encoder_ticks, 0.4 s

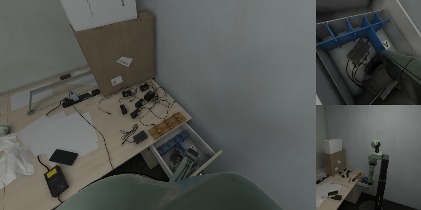R joints 76 -2 86 1 -77 -5, 182 -333 35, -16 48 -87, 27 -82 -50, 26, tips 20 34 148, 31 78 150, 8 79 149, -14 49 79. Torso joints 642. Base. Head -39 50. Camera 90 -48 1040, 49 -40 -77, -63 -78 0
2913,2025,3021,2054,1176,1995,26,20,34,148,31,78,150,8,79,149,-14,49,79,642,0,0,2048,1605,2622

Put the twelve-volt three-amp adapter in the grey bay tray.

2913,2034,3050,2054,1139,1997,39,20,26,148,30,86,150,8,85,149,-14,49,80,642,0,0,2048,1605,2622
